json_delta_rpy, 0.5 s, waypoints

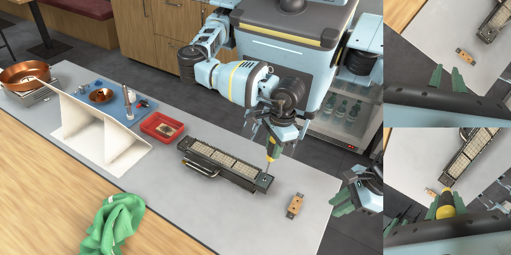R 404 131 195, 0 1 -100, -62 -78 -1, 29. L 460 343 151, 16 -34 -93, -90 -44 1, 24. Base. Camera 1005 264 802, -60 -44 -67, -58 82 -1

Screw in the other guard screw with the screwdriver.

{"right": {"position": {"x": 0.1, "y": 0.7, "z": -2.1}, "rotation": {"roll": -1.0, "pitch": 0.0, "yaw": -68.3}, "grip": 0.00}, "left": {"position": {"x": 0.0, "y": 0.1, "z": 0.3}}}
